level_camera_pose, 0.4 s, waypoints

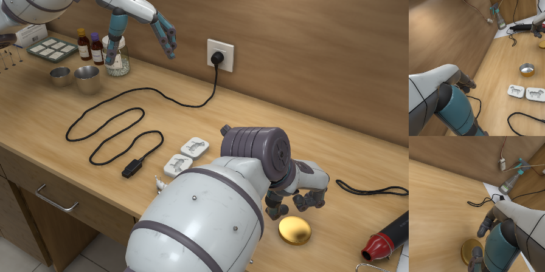R 176 635 509, 0 100 1, 93 0 38, 11, tips 24 36 133, 26 80 135, 9 54 93. L -153 468 842, 0 100 0, -97 0 -24, 119, tips 22 14 152, 30 -130 154, 6 -130 154. Camera 691, 0 65 76, 100 0 0
R544659377500600501593500538011t500500500i500500500m500500500 L462617461500600500403500476119t500500500i500500500m500500500

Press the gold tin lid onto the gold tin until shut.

R546660375500600501593499538011i500500501
